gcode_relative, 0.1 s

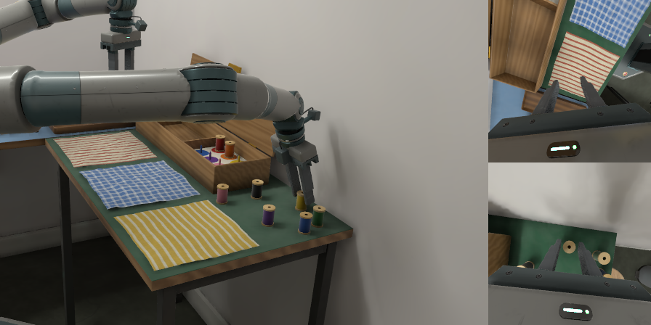R 810 -325 800, 34 0 -94, -1 -100 0, 43. L 545 265 955, 0 0 -100, -87 -49 0, 54. Base. Camera -29 -1290 1382, 52 77 -37, 84 -53 8

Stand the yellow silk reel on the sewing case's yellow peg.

T1 G91 G1 X0.0 Y0.0 Z0.0 A0.0 B0.0 C0.0 S39.8
